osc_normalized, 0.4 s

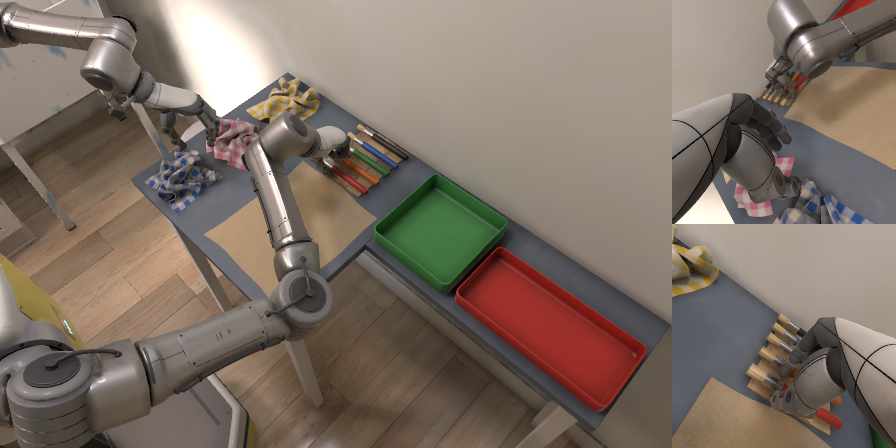R 771 -21 27, 6 0 -100, 100 0 6, 11, tips 15 31 135, 17 70 135, 7 48 77, -11 43 71. L 544 159 153, -5 -10 -99, -87 50 0, 44, tips 14 -21 134, 25 -81 136, 6 -81 136, -11 -81 131. Base. Camera 262 -660 968, 35 44 -83, 72 -69 -7

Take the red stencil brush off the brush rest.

[-0.002, 0.011, -0.027, 0.000, 0.000, 0.000, 0.78, 0.000, 0.000, 0.000, 0.000, 0.000, 0.000, 0.001, -0.001, 0.008, 0.000, 0.000, 0.000, 0.000, 0.000, 0.000, 0.000, 0.000, 0.000, 0.15, 0.000, 0.000, 0.000, 0.000, 0.000, 0.000, 0.000, 0.000, 0.000, 0.000, 0.000, 0.000, 0.000, 0.000, 0.000]
